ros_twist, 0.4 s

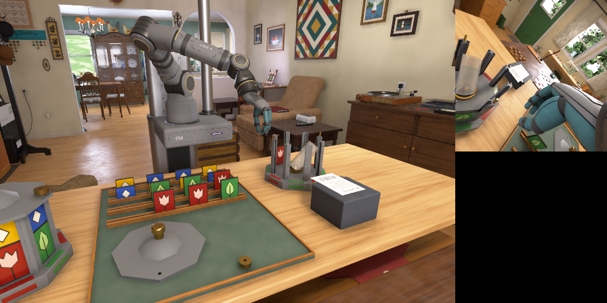R 483 146 184, 5 -1 -100, 99 14 4, 17, tips 13 24 104, 18 54 105, 3 54 105. Base. Camera 1179 -257 381, -88 36 -32, 39 92 -2

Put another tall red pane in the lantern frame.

twist: {linear: {x: 0.077, y: -0.221, z: -0.046}, angular: {x: 0.01, y: 0.04, z: -0.12}}
gripper: {position: 0.018}
thumb: {thumb_x: 0.000, thumb_y: 0.000, thumb_z: 0.000}
index: {index_x: 0.000, index_y: 0.000, index_z: 0.000}
middle: {middle_x: 0.000, middle_y: 0.000, middle_z: 0.000}
cmd_vel: {linear: {x: 0.000, y: 0.000}, angular: {z: 0.000}}
